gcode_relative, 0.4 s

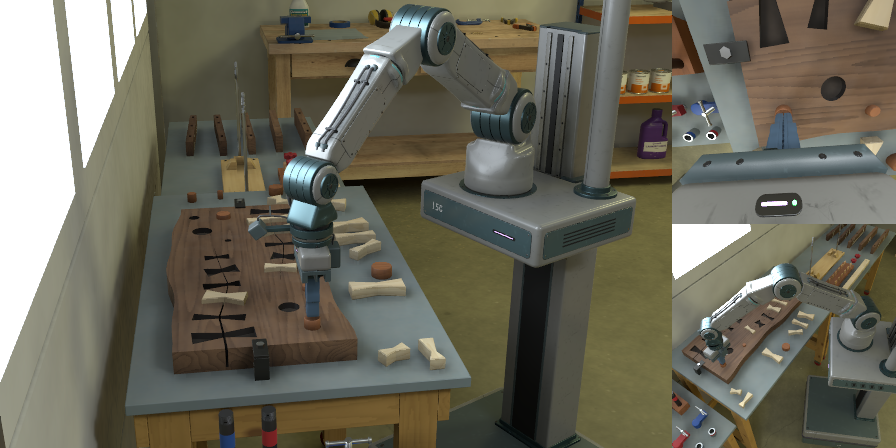R 654 169 75, -1 -1 -100, -44 -90 1, 0. Base. Camera 1357 1238 723, -54 -76 -36, -82 58 0

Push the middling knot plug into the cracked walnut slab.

G91 G1 X0.4 Y0.2 Z-4.4 A0.0 B0.0 C0.0 S0.0
